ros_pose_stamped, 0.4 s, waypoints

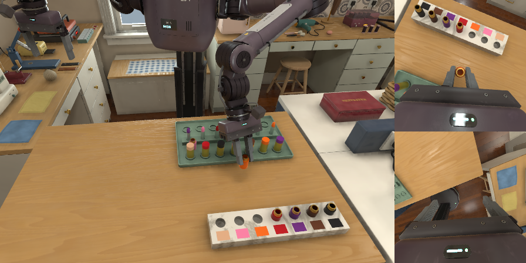R 445 -322 1184, 0 0 -100, 0 -100 0, 110. L 592 301 990, 39 28 -88, 57 -82 -1, 24. Base. Camera 1072 242 1500, -74 -13 -66, -18 98 1
right_pose: {position: {x: 0.4453, y: -0.3225, z: 1.1836}, orientation: {x: -1.000, y: 0.000, z: 0.001, w: 0.001}}
right_gripper: {position: 0.1100}
left_pose: {position: {x: 0.5916, y: 0.3006, z: 0.9899}, orientation: {x: -0.925, y: -0.288, z: -0.235, w: 0.076}}
left_gripper: {position: 0.0236}
base: {forward: 0.0000, left: 0.0000, turn_left: 0.000}

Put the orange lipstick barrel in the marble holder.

right_pose: {position: {x: 0.4450, y: -0.3227, z: 1.1836}, orientation: {x: -1.000, y: 0.000, z: 0.001, w: 0.001}}
left_pose: {position: {x: 0.7018, y: 0.3404, z: 0.9772}, orientation: {x: -0.955, y: -0.159, z: -0.245, w: 0.043}}
left_gripper: {position: 0.0002}
base: {forward: 0.0001, left: -0.0002, turn_left: 0.000}
